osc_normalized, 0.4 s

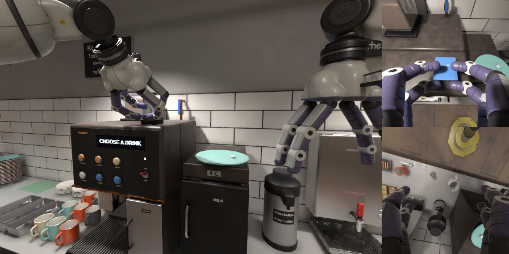R 562 -355 77, 0 0 -100, 0 100 0, 202, tips 29 -117 235, 29 116 235, -29 116 235, -29 -116 235. L 806 174 192, 71 -20 -68, -27 -96 0, 26, tips 29 26 211, 29 -26 211, -29 -25 209, -29 25 209. Camera 160 1 201, 100 1 -9, 1 -100 0

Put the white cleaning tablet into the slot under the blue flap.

[-0.002, -0.004, -0.001, 0.000, 0.000, -0.002, -1.00, 0.000, 0.000, 0.000, 0.000, 0.000, 0.000, 0.000, 0.000, 0.000, 0.000, 0.000, 0.000, 0.214, -0.074, 0.314, 0.000, 0.000, -0.002, 0.74, 0.000, 0.000, 0.000, 0.000, 0.000, 0.000, 0.000, 0.000, 0.000, 0.000, 0.000, 0.000]
